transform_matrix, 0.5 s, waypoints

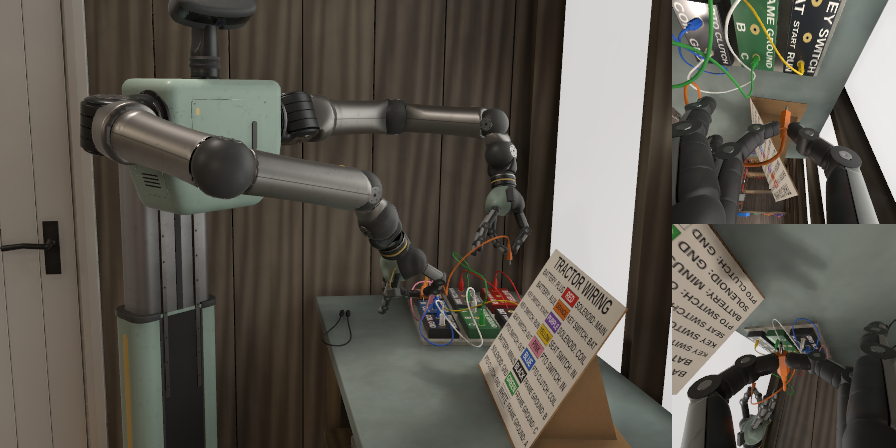R 472 228 176, 0 64 -77, -91 -32 -27, 5, tips 0 -14 128, 23 89 140, 0 9 131, -23 86 141. L 477 562 225, 32 -30 -90, 69 72 0, 4, tips 0 12 144, 23 -77 145, 0 -10 146, -23 -77 146. Base. Camera 1336 -970 606, -67 72 -19, 73 68 1
right matrix: 0.420 -0.908 0.001 0.472 -0.697 -0.321 0.641 0.228 -0.582 -0.270 -0.768 0.176; gripper: 0.005; thumb: 0.000 -0.014 0.128; index: 0.023 0.089 0.140; middle: 0.000 0.009 0.131; ring: -0.023 0.086 0.141
left matrix: -0.650 0.689 0.319 0.477 0.622 0.724 -0.298 0.562 -0.436 0.005 -0.900 0.225; gripper: 0.004; thumb: 0.000 0.012 0.144; index: 0.023 -0.077 0.145; middle: 0.000 -0.010 0.146; ring: -0.023 -0.077 0.146
base: 0.000 0.000 0.000

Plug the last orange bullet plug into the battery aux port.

right matrix: 0.424 -0.906 0.006 0.482 -0.696 -0.321 0.642 0.293 -0.579 -0.276 -0.767 0.152; gripper: 0.000; thumb: 0.000 -0.010 0.126; index: 0.023 0.093 0.136; middle: 0.000 0.005 0.129; ring: -0.023 0.086 0.140
left matrix: -0.897 0.277 0.345 0.454 0.228 0.958 -0.175 0.636 -0.379 -0.079 -0.922 0.164; gripper: 0.000; thumb: 0.000 -0.014 0.129; middle: 0.000 0.029 0.119
